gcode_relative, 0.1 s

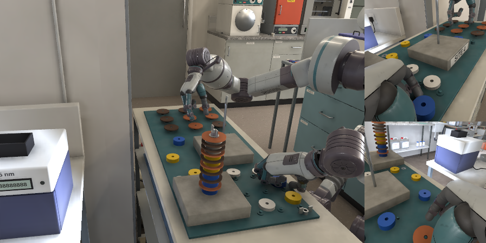R 581 -465 70, -5 42 -91, 99 13 0, 44, tips 22 14 154, 22 102 155, 8 54 93. L 666 -24 10, -36 -22 -91, -47 88 -3, 29, tips 24 -24 134, 25 -93 136, 8 -55 93. Camera 1363 349 506, -60 -70 -39, -77 64 3

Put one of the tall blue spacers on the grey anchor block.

T1 G91 G1 X0.0 Y0.0 Z0.0 A0.0 B0.0 C0.0 S43.2
T2 G91 G1 X-0.7 Y0.5 Z0.6 A0.0 B0.0 C0.0 S30.4
T2 M100 (thumb) -1.1 0.9 -0.1
